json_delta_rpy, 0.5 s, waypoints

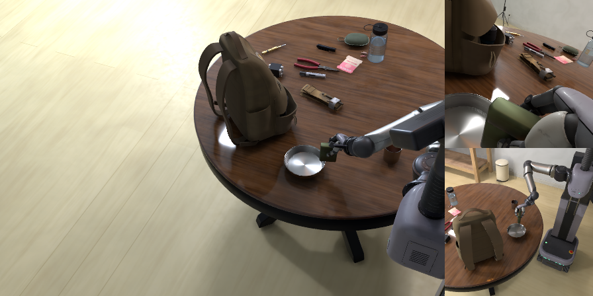R 412 -351 874, 51 15 -85, 28 -96 0, 17, tips 12 24 104, 20 53 105, 5 54 105, -9 36 47. Camera 96 790 2268, 37 -55 -75, -89 -45 -11

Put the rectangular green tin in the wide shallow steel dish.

{"arm": {"position": {"x": 78.1, "y": 40.5, "z": -12.8}, "rotation": {"roll": -0.1, "pitch": 0.1, "yaw": -7.5}, "grip": 0.03, "thumb": {"thumb_x": 2.4, "thumb_y": 14.1, "thumb_z": -4.5}, "index": {"index_x": -1.2, "index_y": -7.0, "index_z": -1.8}, "middle": {"middle_x": -0.4, "middle_y": -6.1, "middle_z": -2.6}, "ring": {"ring_x": 0.0, "ring_y": 0.0, "ring_z": -0.1}}}
